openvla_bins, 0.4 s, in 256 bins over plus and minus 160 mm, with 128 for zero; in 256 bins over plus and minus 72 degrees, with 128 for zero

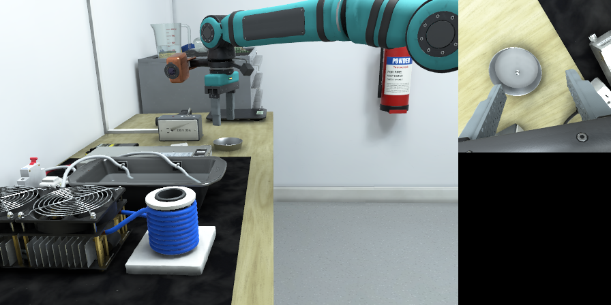R -14 -93 1098, 4 96 28, -45 27 -85, 70. Camera 328, -4 -95 -29

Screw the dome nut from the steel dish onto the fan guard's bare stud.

126 132 144 128 127 128 162
